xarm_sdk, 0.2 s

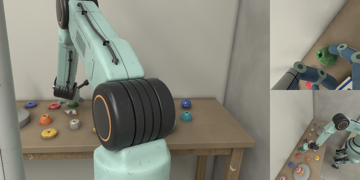R 657 289 60, 86 15 -48, -48 -9 -88, 56, tips 0 29 102, 34 20 147, -34 20 147. Base. Camera -406 0 514, 93 -1 -37, -1 -100 1
arm.set_servo_cartesian([657.5, 289.4, 59.7, -118.9, -0.3, -80.1])
arm.set_gripper_position(334)
arm.move_thumb(0.0, 28.9, 102.2)
arm.move_index(34.2, 19.5, 146.6)
arm.move_middle(-34.2, 19.5, 146.6)
base.move(0.0, 0.0, 0.0)

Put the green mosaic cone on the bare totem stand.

arm.set_servo_cartesian([675.0, 293.1, 44.7, -118.9, -0.3, -80.1])
arm.set_gripper_position(332)
arm.move_thumb(0.0, 28.8, 102.3)
arm.move_index(34.4, 20.2, 147.1)
arm.move_middle(-34.4, 20.2, 147.1)
